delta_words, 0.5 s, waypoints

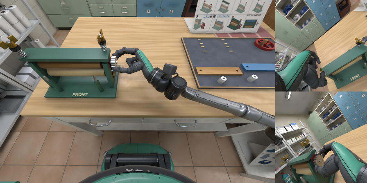R -76 263 278, -99 16 6, 2 -27 96, 33, tips 16 20 124, 24 67 125, 6 68 124, -10 43 56, -22 42 51. L -308 101 241, 0 100 0, 0 0 -100, 18, tips 17 -24 107, 17 -70 107, 6 -43 74, -10 -40 66, -21 -39 60. Base. Head 0 46. Camera 380, 0 86 50, 100 0 0

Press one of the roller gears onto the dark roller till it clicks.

R right 9 down 1 near 1 tipnear 1 tipright 1 close 15t503541485i497480493m499480492r500499500l500500500 L left 1 down 1 tipaway 0 close 1t499501500i500500500m500500500r500500499l500500500 B500500500
